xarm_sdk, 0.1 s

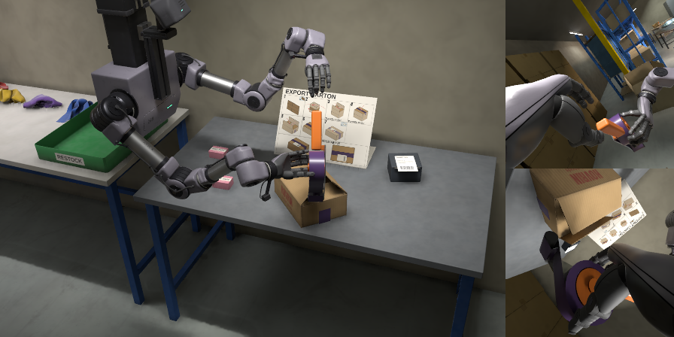R 718 -48 1067, 92 39 1, -37 87 -33, 96, tips 14 -16 122, 26 106 124, 5 103 126, -15 99 122, -38 96 106. L 661 106 1274, 23 -49 -84, -37 75 -54, 55, tips 15 -12 125, 24 -81 125, 5 -82 125, -14 -82 122, -35 -82 109. Base. Camera 1300 -1448 2043, -42 73 -54, 88 46 -7
right.set_servo_cartesian([717.6, -48.0, 1067.5, -87.8, 70.8, -64.8])
right.set_gripper_position(850)
right.move_thumb(14.5, -15.8, 121.5)
right.move_index(26.0, 105.7, 124.2)
right.move_middle(5.0, 102.7, 125.9)
right.move_ring(-15.4, 98.8, 122.3)
right.move_little(-38.5, 96.3, 106.2)
left.set_servo_cartesian([661.0, 106.5, 1273.7, -147.0, -0.3, -154.0])
left.set_gripper_position(486)
left.move_thumb(15.1, -11.7, 124.6)
left.move_index(23.6, -81.5, 125.3)
left.move_middle(5.0, -81.7, 125.1)
left.move_ring(-13.9, -82.1, 121.6)
left.move_little(-35.5, -82.4, 109.2)
base.move(0.0, 0.0, 0.0)

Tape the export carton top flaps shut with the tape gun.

right.set_servo_cartesian([717.5, -45.7, 1072.8, -84.8, 70.3, -61.4])
right.set_gripper_position(793)
right.move_thumb(13.7, 17.1, 125.6)
right.move_index(24.9, 77.7, 129.3)
right.move_middle(5.0, 88.5, 126.4)
right.move_ring(-15.4, 95.8, 122.3)
right.move_little(-38.2, 96.4, 106.4)
left.set_servo_cartesian([660.1, 105.6, 1275.9, -147.0, 0.0, -154.2])
left.set_gripper_position(485)
left.move_thumb(15.2, -11.3, 124.5)
left.move_index(23.6, -82.3, 125.2)
left.move_middle(5.0, -81.7, 125.0)
left.move_ring(-14.2, -82.4, 121.5)
left.move_little(-35.5, -82.8, 109.8)
